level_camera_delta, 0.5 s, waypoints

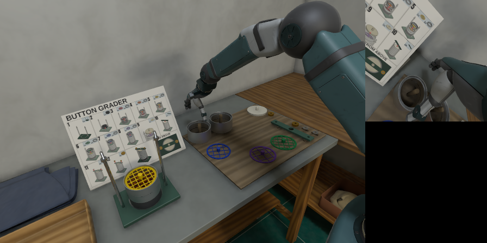R 8 442 788, 0 100 -1, -47 1 88, 96, tips 16 -25 116, 21 119 116, 4 120 117. Base. Camera 586, -6 51 86, 99 11 0

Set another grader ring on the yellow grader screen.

R508565510501501500500t500500500i500500501m500498502 B500500500
